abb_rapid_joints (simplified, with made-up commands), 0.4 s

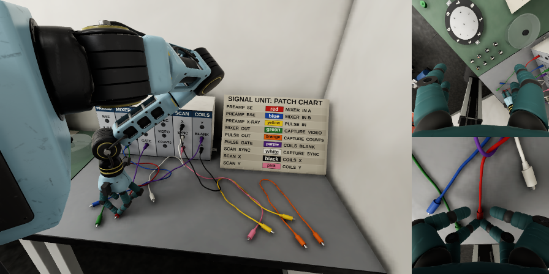R joints 78 60 -129 132 -132 60 33, 265 -209 22, 0 0 -100, -60 -80 0, 26, tips 19 -21 109, 19 21 109, -19 5 129, -19 -7 129. L joints 125 16 -125 70 -50 83 -32, 547 107 361, 0 0 -100, 29 -96 0, 112, tips 19 66 131, 19 -66 131, -19 -66 131, -19 66 131. Torso joints 771. Base. Camera -256 -198 520, 76 -44 -48, -49 -87 3
T_ROB_R: MoveAbsJ [78.2,59.5,-129.0,131.6,-132.0,60.3,32.6], v10, fine, tool0;
T_ROB_R: g_MoveTo 26.1;
T_ROB_R: Set_thumb [18.6,-21.2,108.9];
T_ROB_R: Set_index [18.6,21.1,109.1];
T_ROB_R: Set_middle [-18.6,5.1,129.3];
T_ROB_R: Set_ring [-18.6,-7.4,129.2];
T_ROB_L: MoveAbsJ [125.3,15.9,-124.8,69.7,-50.0,83.0,-32.4], v10, fine, tool0;
T_ROB_L: g_MoveTo 111.7;
T_ROB_L: Set_thumb [18.6,66.1,131.0];
T_ROB_L: Set_index [18.6,-66.1,131.0];
T_ROB_L: Set_middle [-18.6,-66.1,131.0];
T_ROB_L: Set_ring [-18.6,66.1,131.0];
Set_torso [771.3];
Set_base [0.0,0.0,0.0];

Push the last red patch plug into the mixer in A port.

T_ROB_R: MoveAbsJ [78.3,59.5,-128.6,130.7,-131.0,59.9,30.7], v10, fine, tool0;
T_ROB_R: g_MoveTo 26.0;
T_ROB_R: Set_thumb [18.6,-22.0,109.5];
T_ROB_R: Set_index [18.6,21.5,109.2];
T_ROB_R: Set_middle [-18.6,2.0,128.2];
T_ROB_R: Set_ring [-18.6,-0.1,128.2];
T_ROB_L: MoveAbsJ [125.1,15.8,-124.7,69.4,-50.0,83.1,-32.5], v10, fine, tool0;
